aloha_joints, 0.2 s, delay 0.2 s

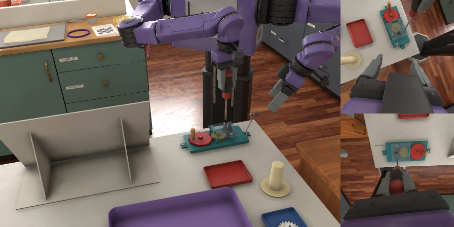R joints 83 -3 99 96 -53 -124 -85, 338 132 199, 1 1 -100, 72 -69 0, 30. L joints 96 104 78 134 -47 -83 -34, 343 290 170, 6 -49 -87, -99 -13 0, 80. Torso joints 767. Base. Camera 1338 429 730, -76 -39 -52, -43 90 -6
[1.678, 1.819, 1.369, 2.342, -0.812, -1.446, -0.588, 0.85, 1.449, -0.060, 1.727, 1.673, -0.928, -2.164, -1.479, 0.32, 0.767, 0.000, 0.000, 0.000]

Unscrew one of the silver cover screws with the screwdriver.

[1.678, 1.821, 1.371, 2.345, -0.812, -1.448, -0.585, 0.85, 1.469, -0.061, 1.730, 1.668, -0.894, -2.174, -1.483, 0.21, 0.767, 0.000, 0.000, 0.000]
